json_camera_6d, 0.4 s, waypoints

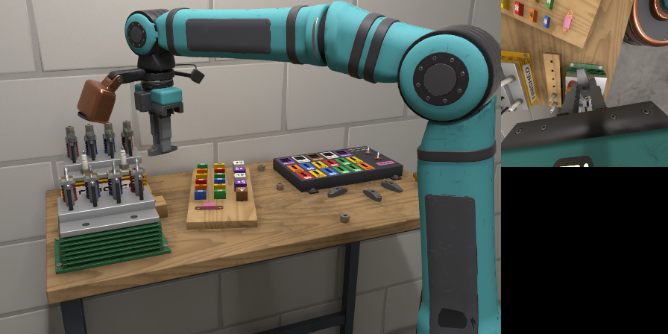R -182 -47 1041, 1 94 35, 63 26 -73, 20. Base. Camera 531, 0 -94 -35
{"arm": {"position": [-0.182, -0.047, 1.041], "rotation": [0.773, -0.233, 0.591, 0.635, 0.263, -0.727], "gripper": 0.020}, "base": [0.000, 0.000, 0.000]}

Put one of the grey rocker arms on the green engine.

{"arm": {"position": [-0.305, -0.056, 0.991], "rotation": [0.045, -0.349, 0.936, 0.999, 0.009, -0.044], "gripper": 0.000}, "base": [0.000, 0.000, 0.000]}
